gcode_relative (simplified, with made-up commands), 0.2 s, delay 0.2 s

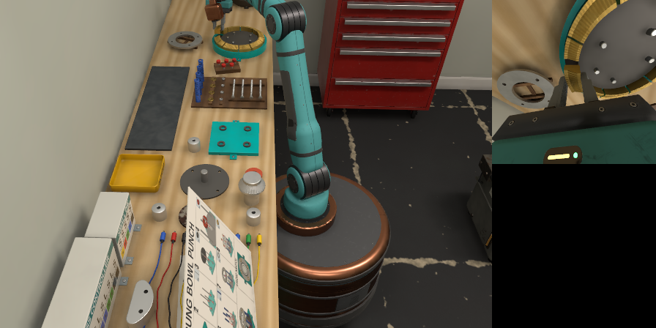R 614 -532 75, 0 16 -99, -100 -1 0, 26. Camera -95 1352 1061, 22 -71 -67, -95 -30 1

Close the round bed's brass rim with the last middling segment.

G91 G1 X0.0 Y-0.4 Z-11.1 A0.0 B0.0 C0.0 S1.4
